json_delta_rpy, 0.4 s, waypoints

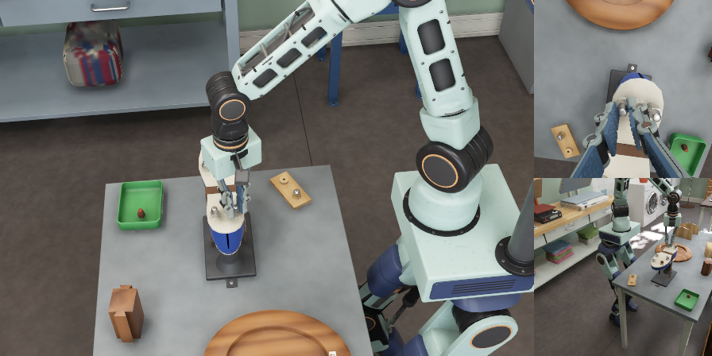R 434 -44 219, 1 0 -100, 91 41 0, 15. Base. Camera 447 863 1267, -6 -68 -73, -99 10 -2

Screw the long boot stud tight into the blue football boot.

{"arm": {"position": {"x": -0.2, "y": 0.1, "z": 0.0}, "rotation": {"roll": 0.0, "pitch": 0.0, "yaw": -0.1}, "grip": 0.20}, "base": {"forward": -0.1, "left": 0.0, "turn_left": 0.0}}
